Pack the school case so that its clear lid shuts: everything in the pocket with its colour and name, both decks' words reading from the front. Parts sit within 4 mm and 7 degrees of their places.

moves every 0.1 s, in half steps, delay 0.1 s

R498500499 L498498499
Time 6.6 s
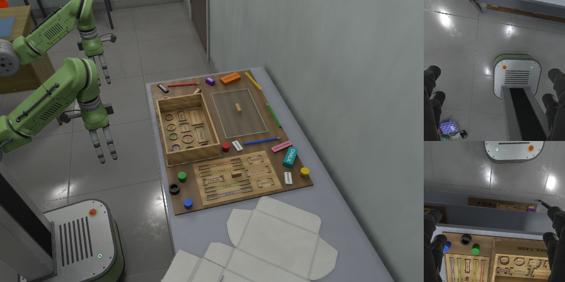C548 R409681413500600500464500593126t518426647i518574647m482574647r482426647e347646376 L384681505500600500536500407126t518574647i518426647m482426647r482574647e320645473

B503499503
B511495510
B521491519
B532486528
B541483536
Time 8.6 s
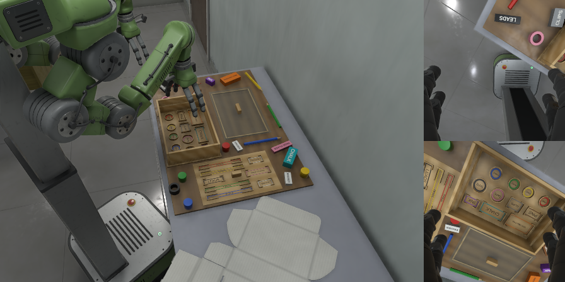C548 R468680459500600500431500572126t518426647i518574647m482574647r482426647e426646402 L411681535500600500569500428126t518574647i518426647m482426647r482574647e364645481

hold
hold
hold
hold
hold
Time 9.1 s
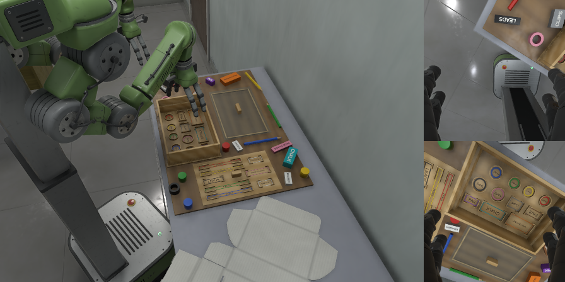C548 R470681460500600500431500572126t518426647i518574647m482574647r482426647e426646402 L412681536500600500569500428126t518574647i518426647m482426647r482574647e364645481

R497500498 L497500498
R498510499e502512501 L498510499e502512501
R500526500e500526500 L500526500e500526500
R500540500e500540500 L500540500e500538500
R500550500e500550500 L500550500e500548500
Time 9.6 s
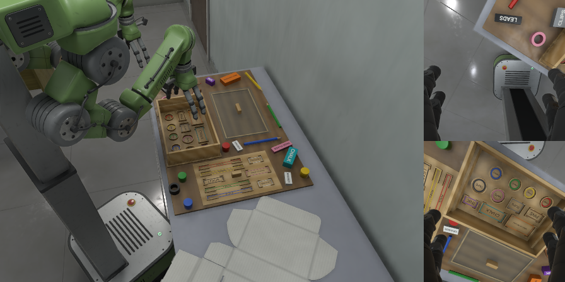C548 R469685460500600500431500572126t518426647i518574647m482574647r482426647e426649402 L412685535500600500569500428126t518574647i518426647m482426647r482574647e364648481

R498552499e500552500 L498552499e500552500
R498546499e500548500 L497546498e500548500
R498544499e500544500 L498544496e500546500
R500544497e500544500 L500544497e500546500
R500544497e500546500 L500544500e500544500
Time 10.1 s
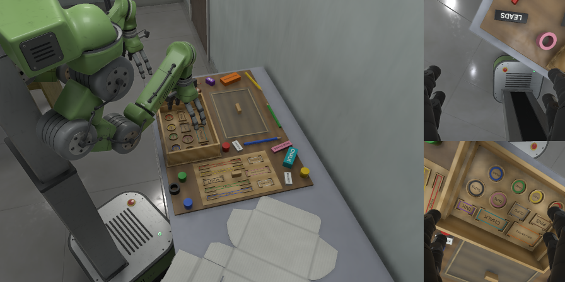C548 R469699460500600500431500572126t518426647i518574647m482574647r482426647e426662402 L412699535500600500569500428126t518574647i518426647m482426647r482574647e364661481

R498538499e500540500 L500538500e500540500
R498524499e500528503 L498524499e500530503
R498510499e500512500 L498508499e500512500
hold
Re500500500 Le500502500
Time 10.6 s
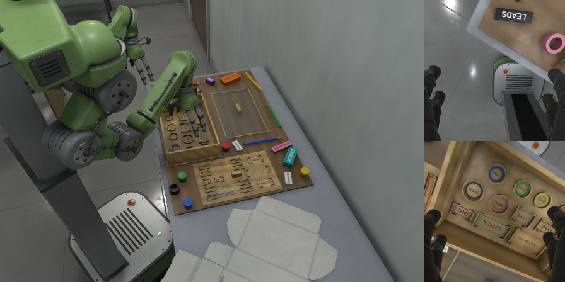C548 R469705460500600500431500572126t518426647i518574647m482574647r482426647e426670402 L412705535500600500569500428126t518574647i518426647m482426647r482574647e364669481

hold
hold
R508498506t500503500i500497500m500497500r500503500 L502500501t500497500i500504500m500504500r500496500
R520498513t500509500i500491500m500491500r500509500 L505500504t500491500i500509500m500509500r500491500
R541500526500502500500t500512500i500488500m500488500r500512500 L508500506t500488500i500512500m500512500r500488500
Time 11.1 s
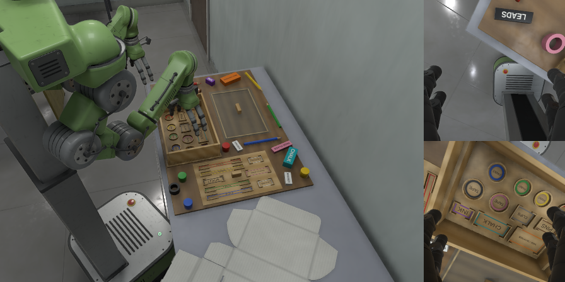C548 R471705461500600500431500572124t518430647i518570647m482570647r482430647e428670404 L412705536500600500569500428124t518570647i518431647m482431647r482569647e365670482

R559500535500504500500t500510500i500489500m500489500r500511500 L510500510t500490500i500511500m500511500r500489500
R581500529500506500500t500507500i500489500m500489500r500511500 L516500515t500493500i500511500m500511500r500489500
R596500515501506498500t500506500i500489500m500489500r500511500 L521500519t500494500i500511500m500511500r500489500
R600498488501506498500t500505500i500489500m500489500r500511500 L525498519t500495500i500511500m500511500r500489500
R596498460501508498500t500506500i500489500m500489500r500511500 L529498517t500494500i500511500m500511500r500489500
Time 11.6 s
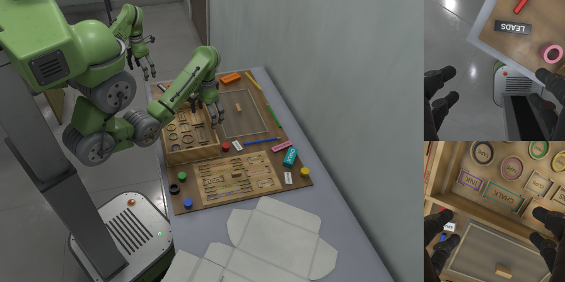C548 R491706467499600499434500575094t518443647i518553647m482553647r482447647e438670415 L417706540500600500569500428095t518557647i518447647m482447647r482553647e368670485

R582498435501510498500t500507500i500489500m500489500r500511500 L532498511t500493500i500511500m500511500r500489500e524494521
R573498417500510497500t500508500i500489500m500489500r500511500 L532498504501498498500t500492500i500511500m500511500r500489500e522496517
R560498408500510497500t500509500i500489500m500489500r500511500 L532498494501494498500t500491500i500512500m500512500r500488500e520500510
R551498403500510497500t500509500i500488500m500488500r500512500 L531500483500490500500t500491500i500512500m500512500r500488500e516502505
R544498400500510497500t500509500i500488500m500488500r500512500e505502486 L532500471500486500500t500491500i500512500m500512500r500488500e511498496
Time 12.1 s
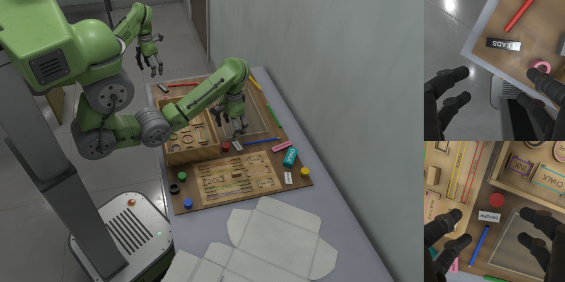C548 R511705447499600500441499581067t518455647i518537647m482537647r482463647e447668414 L426706541500600500571500430067t518546647i518463647m482463647r482537647e374669490

R539500399498512499500t500509500i500487500m500487500r500513500e508498476 L532500464501482498500t500491500i500505500m500505500r500495500e507504490
R532500396498512499500t500512499i500489499m500489499r500511499 L529504459501478498500t500488500i500506500m500506500r500495500e507512490
R526500394498512499500t500512499i500494499m500494499r500506499 L527508458500476500500t500488500e509514492
R518498393498512499500t500512500i500496500m500496500r500504500 L526512459500476500500t500497499i500508498m500508498r500492498e506512492
R513498394498512499500t500502500i500496499m500496499r500504499 L525514461500474500500t500488497i500520494m500520494r500479494e503510490
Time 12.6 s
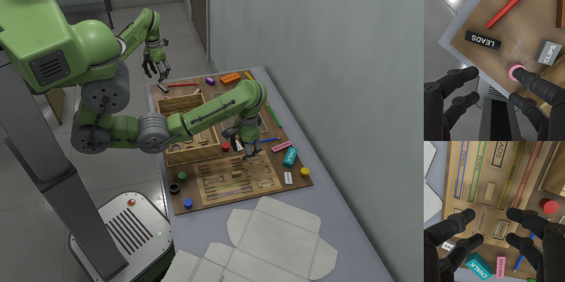C548 R521706420500600501450499587035t518471646i518522646m482522646r482478646e449668408 L434707531499600500583501444040t518529647i518473647m482473647r482527647e376670488

R506498394498512499500t500509497i500482494m500482494r500518494 L522520461498474499500t500496499i500504499m500504499r500496499e501510488
R500498392498512499500t500504500i500499500m500499500r500501500 L519526465498476499500t500488497i500510497m500510497r500489497e500514490
R490498394499510502500t500507499i500493498m500493498r500507498 L516530472501480498500t500503501i500489503m500489503r500511503e499516492
R478500397499510502500t500515495i500484493m500484493r500516493 L513534480501482498500e499518494
R458500410498510499500t500500501i500506502m500506502r500494502 L507532488498486499500t500506502
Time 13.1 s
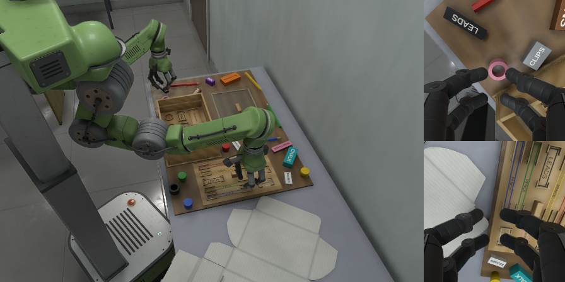C548 R521705391499600501459499591016t518481645i518513644m482513644r482487644e449666401 L440714522500600501593501464025t518522645i518481645m482481645r482519645e377674486

R436502429498510499500 L502528491498490499500
R413502462497510500500 L500520497501492498500
R396506491497510500500 L498516499
R392510513499510502500 L497512500500496500500
R392514523499510502500 L497510500
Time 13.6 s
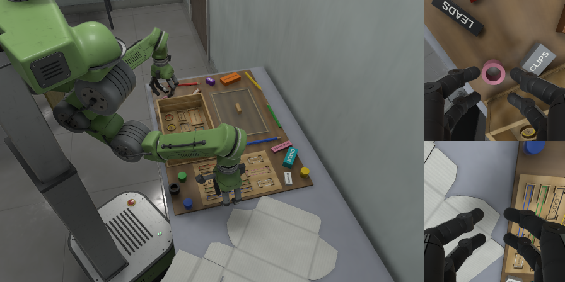C548 R501707378501600500468500595024t518480647i518520647m482520647r482480647e434669401 L441720521500600500596500471036t518526646i518474646m482474646r482526647e376678485

R394522527500508503500
R399530526500506503500
R415538523500506503500
R434544518
R460540510500504503500
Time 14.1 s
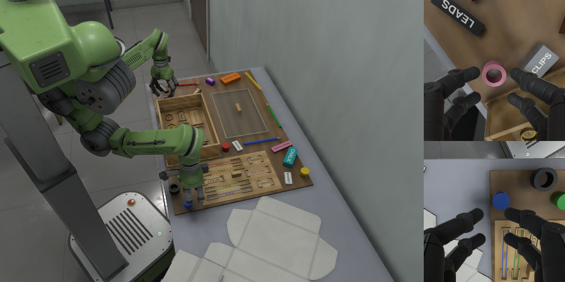C548 R475714385501600500475500597024t518480647i518520647m482520647r482480647e408674411 L441721521500600500596500472036t518526646i518474646m482474646r482526647e376679485

R481530505
R493516502
R497504500500500500500
hold
Re507512498
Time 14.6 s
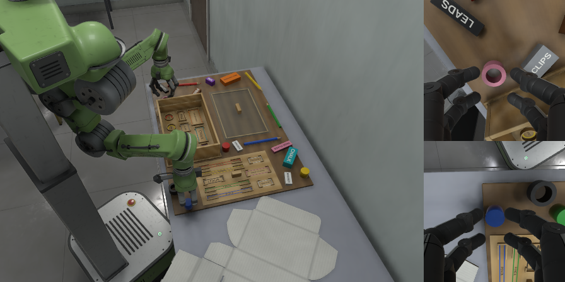C548 R472720386500600500476500597025t518480647i518520647m482520647r482480647e403678413 L441721521500600500596500472036t518526646i518474646m482474646r482526647e376679485

hold
hold
R500500500 L500512497
L497526498
L497534498
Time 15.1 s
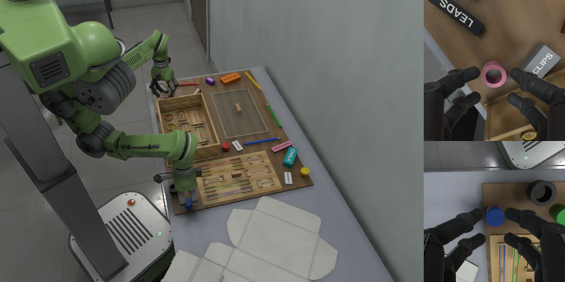C548 R472720386500600500476500597025t518480647i518520647m482520647r482480647e403679413 L441723521500600500596500472036t518526646i518474646m482474646r482526647e376679485

L498534499500498497500
L498526499
L498516499500500500500
L498508499
hold
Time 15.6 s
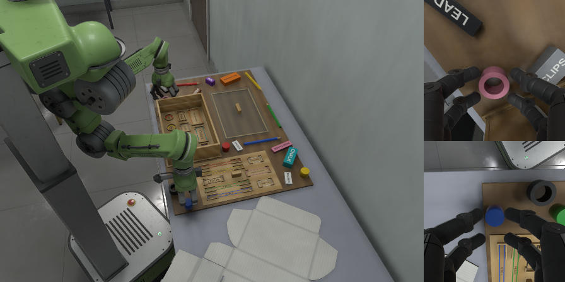C548 R472720386500600500476500597025t518480647i518520647m482520647r482480647e403679413 L441730521500600500596500473036t518526646i518474647m482474647r482526647e375683484

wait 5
L498498499
hold
hold
hold
Lt500495500i500505500m500505500r500495500
hold
Lt500495500i500505500m500505500r500495500
Lt500495500i500504500m500504500r500495500
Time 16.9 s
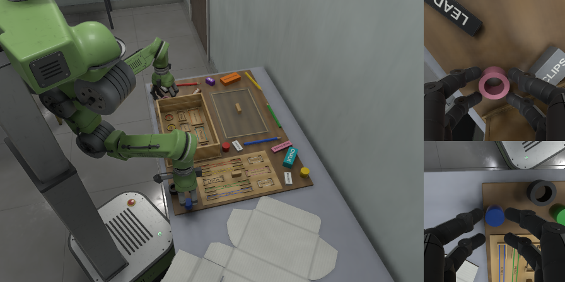C548 R472720386500600500476500597025t518480647i518520647m482520647r482480647e403679413 L441730521500600500596500473029t518523646i518477647m482477647r482523647e375683484

Lt500497500i500505499m500505499r500495499
Li500502500m500502500r500498500
Lt500498499i500504499m500503499r500497499
Lt500494498i500509497m500508497r500491497
Lt500490497i500514495m500514495r500485495
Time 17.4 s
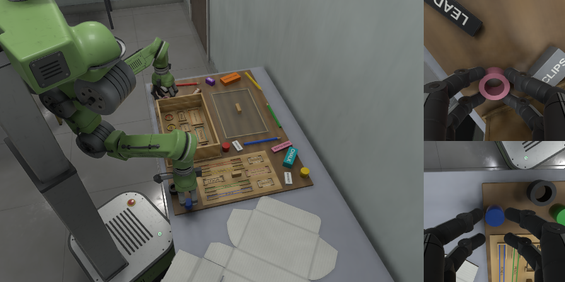C548 R472720386500600500476500597025t518480647i518520647m482520647r482480647e403679413 L441730521500600500596500473022t518519646i518481646m482481646r482519646e375683484

Lt500491497r500486495
L498492499
L498482499t500494498i500510497m500509497r500491497
L498462499t500496499i500507498m500507498r500493498
L498436496t500497499i500506498m500505499r500495498
